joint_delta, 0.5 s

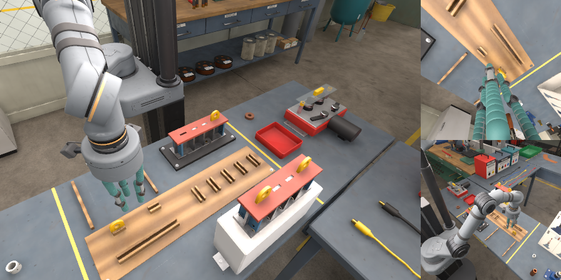R joints -41 -39 34 82 -21 76 -121, 247 509 85, -1 -1 -100, 0 100 -1, 30. Torso joints 720. Base. Camera 304 847 595, -46 -53 -71, -79 61 6

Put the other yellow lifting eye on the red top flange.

R503558563417492518435500 B500500500
